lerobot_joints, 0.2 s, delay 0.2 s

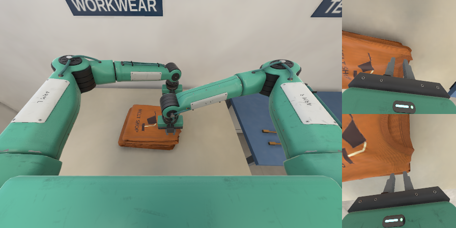R joints 89 18 -105 118 -98 78 -80, 411 2 147, -1 -1 -100, 1 -100 1, 24. L joints 90 13 -105 81 93 -76 68, 622 -7 151, 0 0 -100, 0 -100 0, 23. Torso joints 694. Base. Head 0 53. Camera 131 -1 677, 60 0 -80, 0 -100 0
{"right_j1.pos": 88.9, "right_j2.pos": 17.8, "right_j3.pos": -104.7, "right_j4.pos": 117.7, "right_j5.pos": -97.8, "right_j6.pos": 77.6, "right_j7.pos": -79.8, "right_grip.pos": 21, "left_j1.pos": 90.4, "left_j2.pos": 12.7, "left_j3.pos": -104.6, "left_j4.pos": 81.0, "left_j5.pos": 92.5, "left_j6.pos": -75.5, "left_j7.pos": 68.1, "left_grip.pos": 21, "t1.pos": 694.1, "forward.pos": 0.0, "left.pos": 0.0, "turn_left.pos": 0.0, "pan.pos": 0.0, "tilt.pos": 52.7}

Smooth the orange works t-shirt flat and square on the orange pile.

{"right_j1.pos": 89.3, "right_j2.pos": 14.8, "right_j3.pos": -103.4, "right_j4.pos": 115.7, "right_j5.pos": -96.4, "right_j6.pos": 78.5, "right_j7.pos": -79.0, "right_grip.pos": 21, "left_j1.pos": 91.2, "left_j2.pos": 15.5, "left_j3.pos": -104.1, "left_j4.pos": 83.1, "left_j5.pos": 92.7, "left_j6.pos": -76.3, "left_j7.pos": 67.3, "left_grip.pos": 21, "t1.pos": 693.8, "forward.pos": 0.0, "left.pos": -0.2, "turn_left.pos": 0.0, "pan.pos": 0.0, "tilt.pos": 52.6}
